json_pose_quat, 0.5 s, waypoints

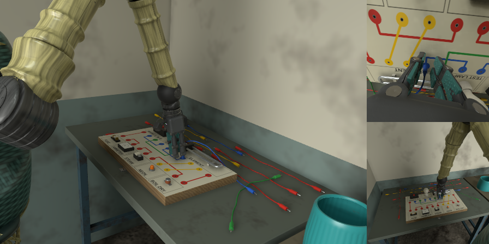R 647 -270 68, 14 -11 -98, 58 81 0, 24. Base. Camera -308 -840 566, 82 47 -33, 51 -86 5
{"arm": {"position": [0.647, -0.270, 0.068], "rotation": [0.085, 0.304, 0.948, -0.029], "gripper": 0.024}, "base": [0.000, 0.000, 0.000]}

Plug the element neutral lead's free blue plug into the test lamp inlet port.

{"arm": {"position": [0.625, -0.325, 0.135], "rotation": [-0.100, 0.152, 0.983, -0.035], "gripper": 0.035}}
